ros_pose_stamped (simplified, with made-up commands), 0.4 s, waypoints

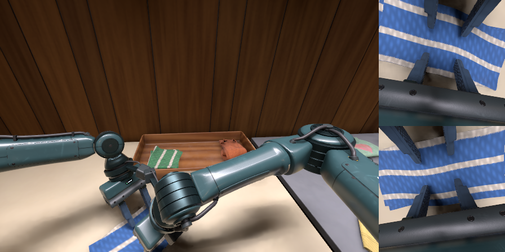R 337 61 808, 27 28 -92, 71 -71 -1, 45. L 382 110 807, -28 -28 -92, -72 70 0, 46. Base. Camera 120 -6 1211, 88 -6 -47, -7 -100 0
right_pose: {position: {x: 0.3368, y: 0.0613, z: 0.8083}, orientation: {x: -0.905, y: -0.375, z: -0.183, w: 0.080}}
right_gripper: {position: 0.0452}
left_pose: {position: {x: 0.3821, y: 0.1096, z: 0.8066}, orientation: {x: 0.380, y: -0.902, z: 0.078, w: 0.186}}
left_gripper: {position: 0.0458}
base: {forward: 0.0000, left: 0.0000, turn_left: 0.000}

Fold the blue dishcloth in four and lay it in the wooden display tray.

right_pose: {position: {x: 0.3441, y: 0.0648, z: 0.7973}, orientation: {x: -0.902, y: -0.383, z: -0.182, w: 0.082}}
left_pose: {position: {x: 0.3862, y: 0.1100, z: 0.7919}, orientation: {x: 0.389, y: -0.900, z: 0.078, w: 0.180}}
base: {forward: 0.0000, left: 0.0002, turn_left: 0.000}
